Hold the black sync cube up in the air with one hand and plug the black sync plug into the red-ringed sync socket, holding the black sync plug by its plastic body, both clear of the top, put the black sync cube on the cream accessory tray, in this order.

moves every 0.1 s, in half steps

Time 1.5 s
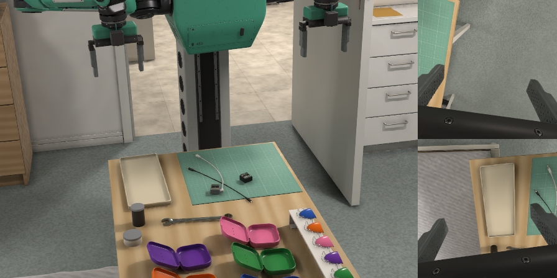C526 R434650669500600500596500528110e367609732 L575647689500600500596500528110e628606764

R502498503500500500460 L502498503
R509502500500506500460
R518508492502516499460
R538520481504534500500
R557532470506550499500
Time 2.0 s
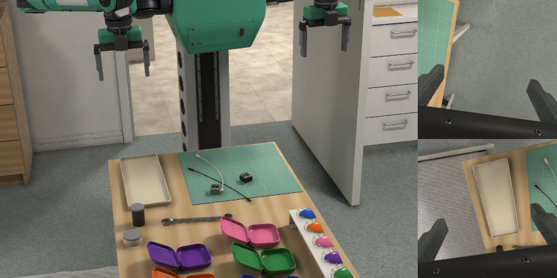C526 R438652667500600502599499515110e371608729 L575647689500600500596500528110e628606764

R572540464508562498500
R577542461510568497461e568498445
R579542460508570498500e572496448
R579544460508570498500e574500451
R579544460507570496500
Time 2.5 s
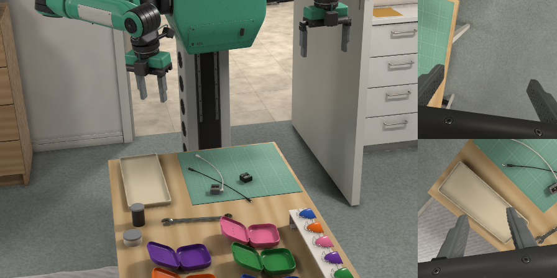C526 R460665654506599510586500450050e388608715 L576647689500600500596500528110e628605764

R579544457506570494500
R580544455505570493500
R578542456504568491500
R578542456503568489500
R578542456503570489500
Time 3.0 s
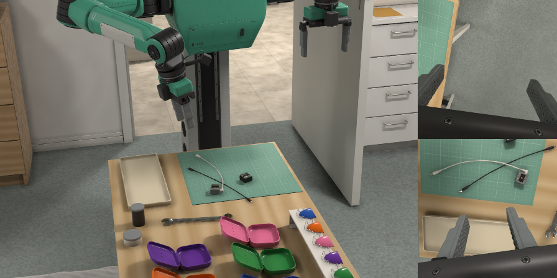C526 R481678642519598507539499408050e405613706 L576647689500600500596500528110e628606764

R580544455501570490500e569518475
R577542454501570490500
R578540451500570491500
R575544450497570490500
R577544449494570490500
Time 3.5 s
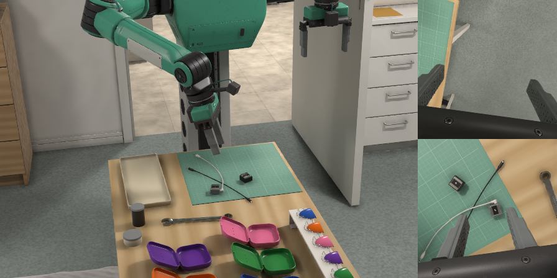C526 R501690628527596492475499403050e422618700 L576647689500600500596500528110e628605764

R575542450494570490500
R574540451495570491500
R574542451493570492500
R568546454493564492500
R558554460493556492500
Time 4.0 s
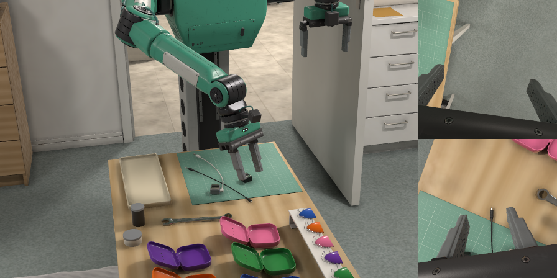C526 R519701616524594475427500432050e446626698 L576647689500600500596500528110e628605764

R535552473494536494500
R515544489496516498500
R497526499
hold
hold
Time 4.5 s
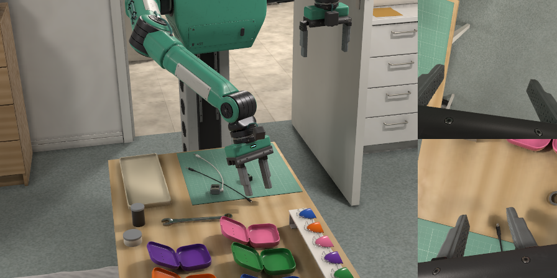C526 R524711612521593469417500445050e455633699 L576647689500600500596500528110e628605764

R499498503
hold
R493504504
R485510506501500502500
R480522509504500502500
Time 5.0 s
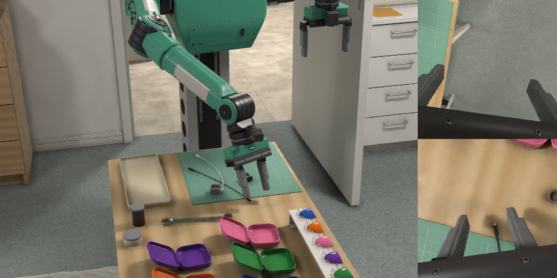C526 R522713613520593469417500445050e454633699 L576647689500600500596500528110e628605764

R479532512505500504494
R482532508
R490524506501500502494
R496514505
R499504503500500500494
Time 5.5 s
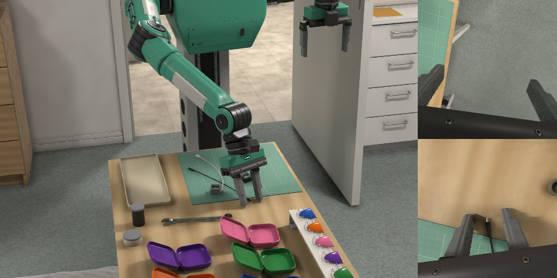C526 R519719614519594471417500445032e454637699 L576647689500600500596500528110e628605764

R499502503
R498502501500500500494
hold
R499502503500500500494
hold
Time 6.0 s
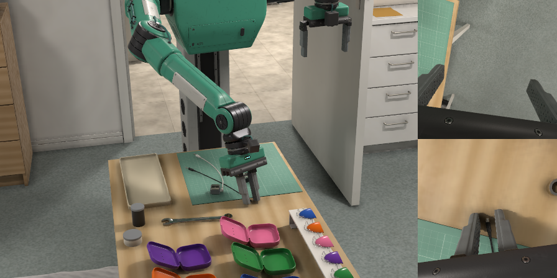C526 R519719614518594472417500445020e454637699 L576647689500600500596500528110e628606764

R499502503500500500494
hold
R500502504500500500495
hold
R500502504500500500497
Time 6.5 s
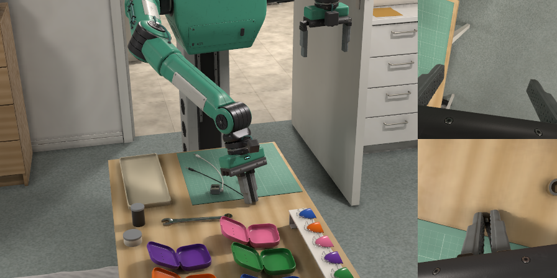C526 R519719614518594472417500445006e454637699 L576647689500600500596500528110e628606764

hold
R500502504500500500497
hold
hold
R499502503500500500504
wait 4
R499488503 L497500499502490496460
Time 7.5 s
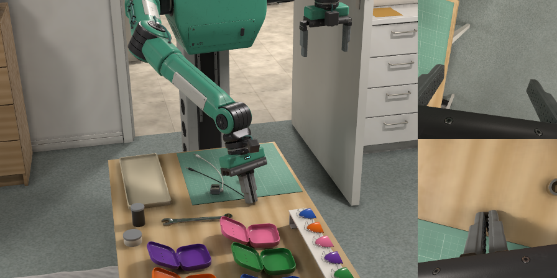C526 R519719614518594471416500445005e454637699 L576647689500600500596500528110e628606764

R500470504499500498500 L495502498508476491460
R502438503502500495500 L490502499516460484460
R503416505506502487500e485462497 L487502498521444481500e443480456
R508402507515506473500 L485502497524436477500e430462457
R515398510523510459500 L485502497526436476460e417448460
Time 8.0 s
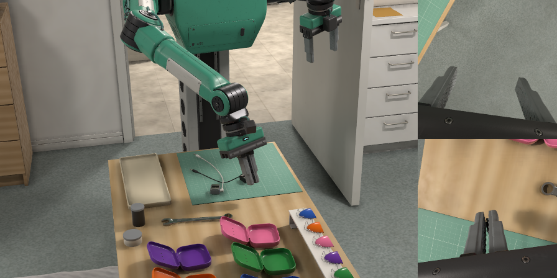C526 R520706614524593474416507446005e448628698 L574648688509598515580484558078e617600756

R518392511528512448500 L484502495526434476466e410454459
R520390511532512443500 L481502495528434480500e415484456
R521390513533512440500 L479502496530434483500e426518455
R522394518531512441500 L480504497530436488500e428520458
R518414524524510449500 L483504498527446494500e428500470
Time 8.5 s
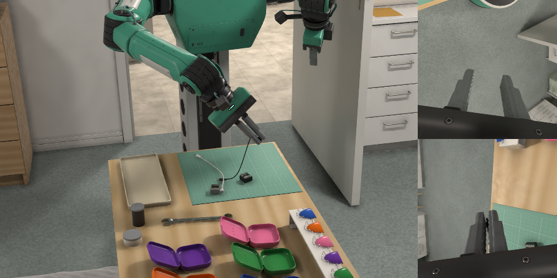C526 R526675617569572492430563466005e435628698 L568650686506586550524450583036e597596746

R515434531518508460500 L484498500520458498500e427484477
R514444533517506465500 L485498502518464499500e418482482
R515446542518506462500 L488498502513468499500e424488483
R518446564518508455500 L494498501507482501500e455500489
R515452572518508458500
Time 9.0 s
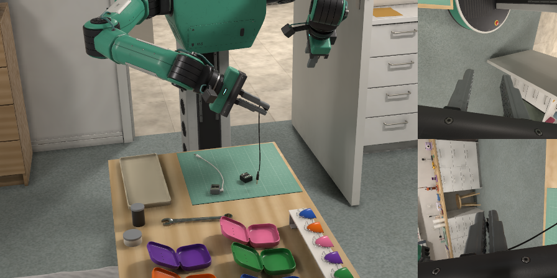C526 R530660627590543496457589483005e419634700 L565649685489578562498437578036e580590743

R511472547510504476500 L500500504
R505490518
hold
R502500503500500500500
hold
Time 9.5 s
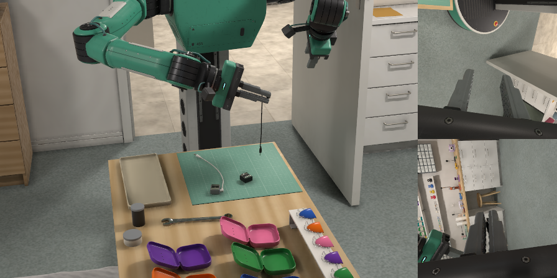C526 R532657632594534496466593487005e414637701 L565650685489578562498437578036e580590743

hold
hold
hold
R502498503 L504498507
R503496505 L505496509
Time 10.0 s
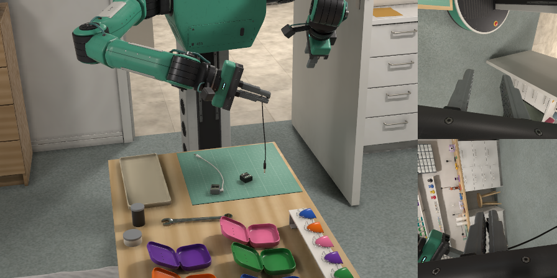C526 R532657633594533496466593487005e414637701 L565650685489578562498437578036e580590743

hold
hold
hold
hold
hold
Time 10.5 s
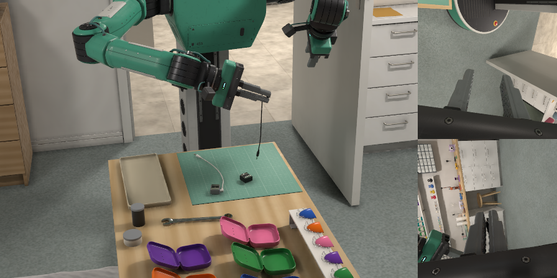C526 R532656633594533496466593487005e414637701 L565649686489578562498437578036e580589744

hold
hold
hold
hold
hold
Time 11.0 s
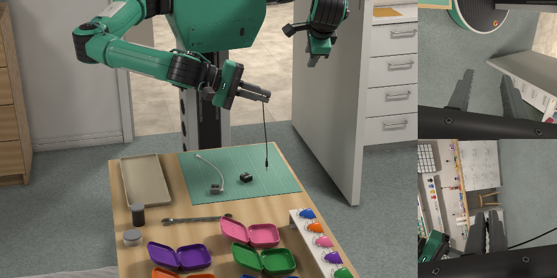C526 R532656633594533496466593487005e414637701 L565649686489578562498437578036e580589744

hold
hold
hold
hold
hold
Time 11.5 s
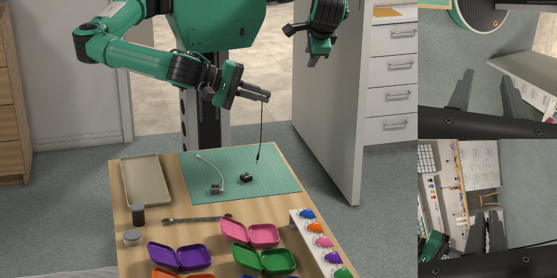C526 R532656633594533496466593487005e414637701 L565649686489578562498437578036e580589744

hold
hold
hold
hold
hold
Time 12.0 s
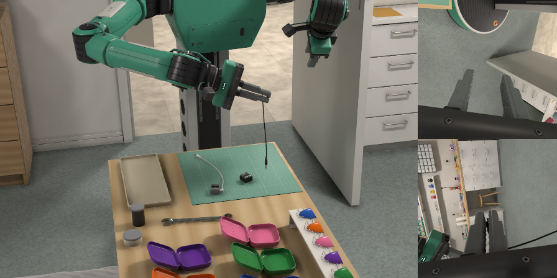C526 R532656633594533496466593487005e414637701 L565649686489578562498437578036e580589744

hold
hold
hold
hold
hold
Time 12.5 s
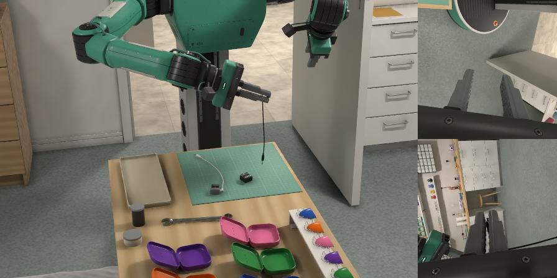C526 R532656633594533496466593487005e414637701 L565649686489578562498437578036e580589744

hold
hold
hold
hold
hold
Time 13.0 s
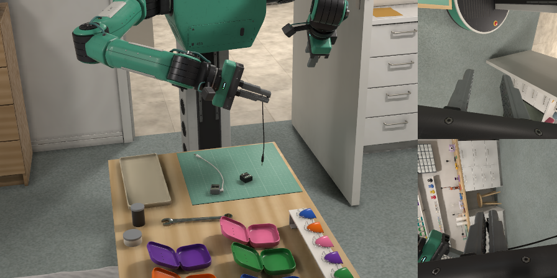C526 R532656633594533496466593487005e414637701 L565649686489578562498437578036e580589744

hold
hold
hold
hold
hold
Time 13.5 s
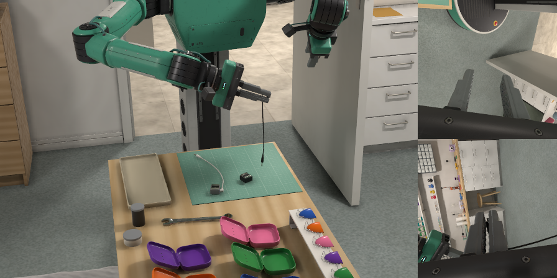C526 R532656633594533496466593487005e414637701 L565649686489578562498437578036e580589744

hold
hold
R501498506 L504500502494512494500
R503496510501500497500 L508500502489526488500e496498500
R501494513502502496500 L513500502482546476500e503490505
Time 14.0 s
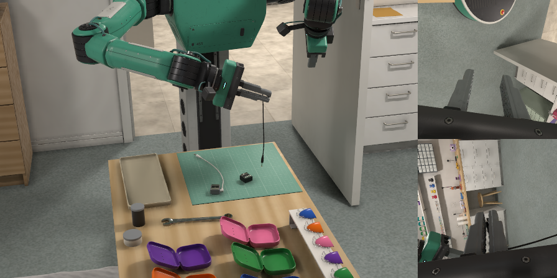C526 R532656634595532496467594488005e414637701 L566650686502581558505442581036e580588744

R502494515502502495500 L518502499477562467500e509484511
R505492520502502492500 L517500493472572463500e503468517
R504492523504502491500 L517498490470576464500e498454524
R505488529503502489500 L515496487470576464500e501456527
R506488535504502486500 L513494486471574461500e515468526
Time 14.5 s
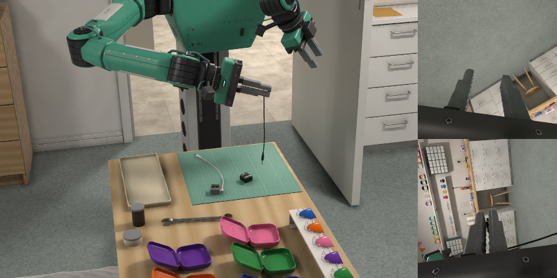C526 R533654639597525495475596491005e410640703 L570650682557581515543455578036e582577751

R507488537506502485500 L511494482471576461500e529480523
R507488537506502485500 L508494482472576463500e541490520
R508488539506504485500 L504492482470576464500e549500518
R508486539505504484500 L498490480470576464500e546498520
R506488538505502484500 L494490481469576462500e551510517
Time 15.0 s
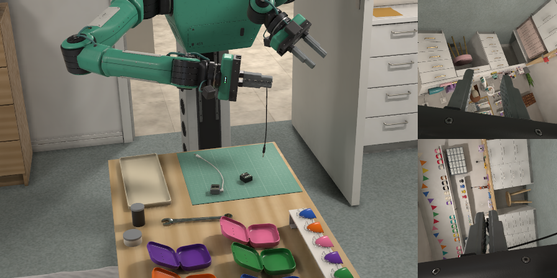C526 R535652648599513492487599496005e404646706 L570648677569557456571454553036e593573758

R506488535504502486500 L489490481471576461500e567528513
R505490529503502489500 L484492479472576463500e584550510
R506490527503502489500 L479492480470576464500e600572514
R506494522504502491500 L473494481470578464500e613596521
R504494516 L472494484470576464500e617610532
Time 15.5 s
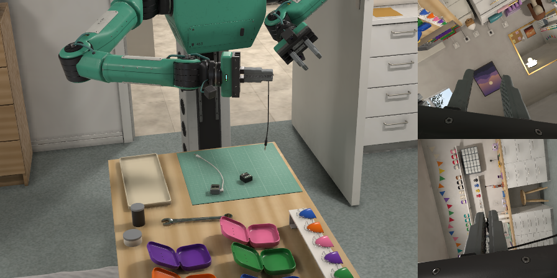C526 R536650655600502491498600499005e402653708 L565646672532519407576437513036e616587762

R502494512501500497500 L469492486468576463500e607606543
R501496511501500497500 L468496488468576463500e590594550
R499496507501500497500 L467496491468576463500
L467500494471574466500e564586549
L475504496479558471500e548594535
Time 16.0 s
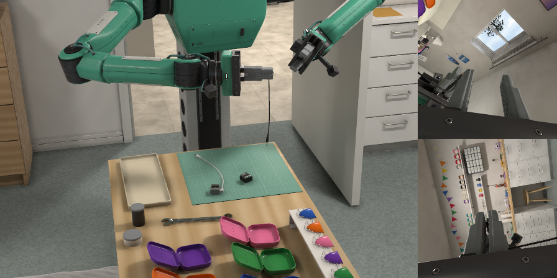C526 R536649657600500490500600500005e401654709 L555645669462491408548413488036e638610774

L489506497484540479500
L490500499487532485500
L487500498488530486500
L487500498488530486500
L490502499488530484500
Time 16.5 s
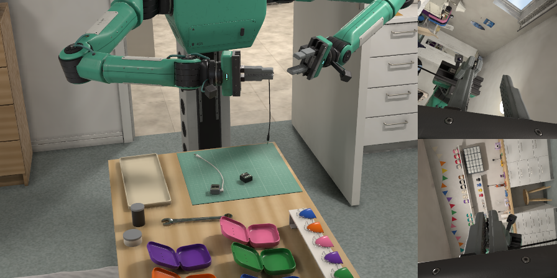C526 R536649656600500491500600500005e401654709 L552646668435488425531406488036e644626778

L490502499488530484500
R499498503 L485502502487532485500
L483502503486534483500
L480502502485538481500
L470504501481552474500
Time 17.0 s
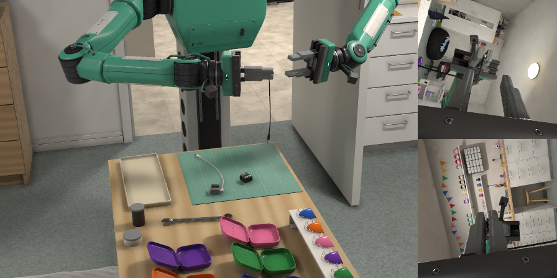C526 R536649657600500490500600500005e401654709 L548648668413492451513401494036e637615771

L462508498479556471500
L458506494486536480500
L462502494
L481496499
L495496503500500500500
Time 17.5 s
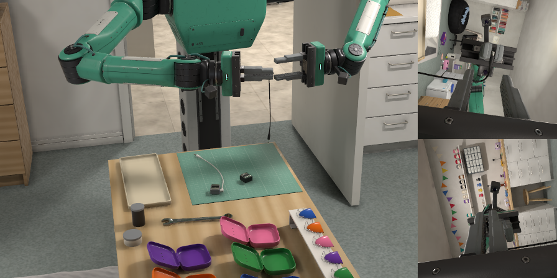C526 R536649656600500491500600500005e401654709 L540649666404500472500400500036e625608760

hold
hold
hold
hold
L499496503
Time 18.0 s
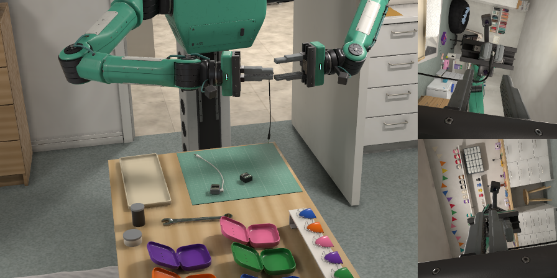C526 R536649656600500491500600500005e401654709 L540649666404500472500400500036e625608760

R499498503 L498496501
hold
hold
hold
L495498498498500501482
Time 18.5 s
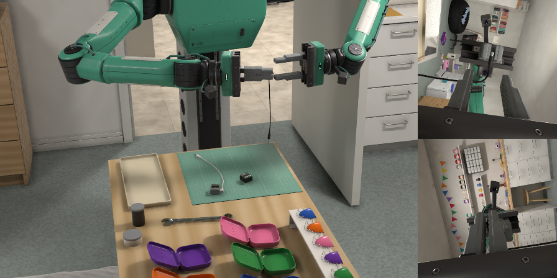C526 R536649656600500491500600500005e401654709 L539649666404500472500400500036e624608759

L485498494
L478498490
L477496488499500498500
L485496490
L496496493
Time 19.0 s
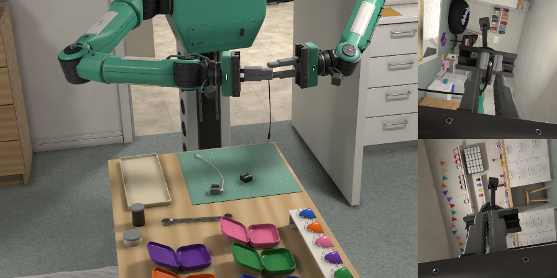C526 R536649656600500491500600500005e401654709 L535649663404500472500400501018e621609756

hold
hold
L499498503500500500482
L499498503
hold
